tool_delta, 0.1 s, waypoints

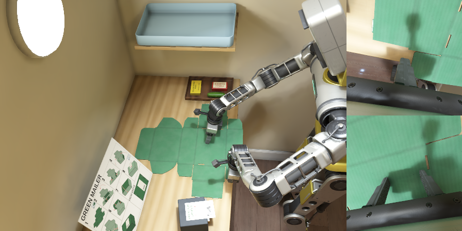R 23 1404 1111, -22 97 4, 17 0 99, 66. L 104 1387 846, -14 99 3, 17 0 99, 0. Base. Camera 1421, -8 74 66, 99 11 0

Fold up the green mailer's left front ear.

R494501510500499500501 L501500501500500500500 B500500500
